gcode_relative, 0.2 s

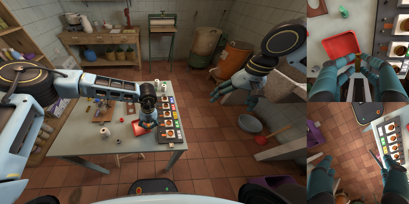R 388 -322 254, 0 0 -100, 38 93 0, 112, tips 19 -66 131, 19 66 131, -19 66 131, -19 -66 131. L 403 9 68, 0 1 -100, 0 -100 -1, 10, tips 18 13 131, 19 -13 131, -19 -14 131, -19 13 131. Base. Head -3 49. Camera 132 -5 558, 66 -3 -75, -5 -100 0

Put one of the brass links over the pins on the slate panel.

T1 G91 G1 X-0.1 Y-0.4 Z-0.1
T2 G91 G1 X-2.0 Y-32.2 Z-7.2 A0.0 B0.3 C0.7 S0.0
